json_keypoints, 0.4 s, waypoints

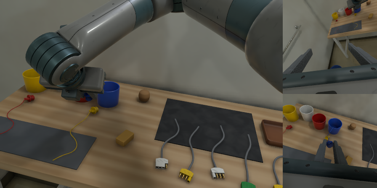R 501 -514 130, 12 -71 -69, -99 -17 0, 23. L 557 9 302, 46 -72 -52, -88 -31 -36, 128. Camera 240 17 482, 18 -84 -51, -97 -25 6
{"right": {"points": [486.0, -428.3, 212.9, 521.9, -510.2, 130.0, 479.1, -517.5, 130.1]}, "left": {"points": [501.7, 96.0, 363.8, 491.9, -13.4, 275.4, 622.3, 32.2, 328.5]}}

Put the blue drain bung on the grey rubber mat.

{"right": {"points": [485.1, -407.9, 153.2, 510.6, -491.2, 70.0, 490.7, -494.8, 70.0]}, "left": {"points": [501.8, 95.8, 363.5, 492.1, -13.6, 275.2, 622.5, 32.0, 328.3]}}
